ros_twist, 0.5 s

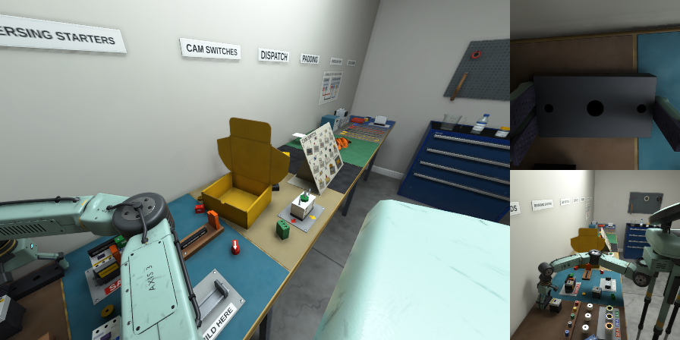R 857 132 15, 14 -1 -99, -9 -100 0, 101. Base. Camera 215 -68 525, 57 -65 -50, -75 -66 0

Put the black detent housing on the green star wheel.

twist: {linear: {x: -0.006, y: 0.001, z: 0.038}, angular: {x: 0.00, y: 0.00, z: 0.00}}
gripper: {position: 0.093}
cmd_vel: {linear: {x: 0.000, y: 0.000}, angular: {z: 0.000}}
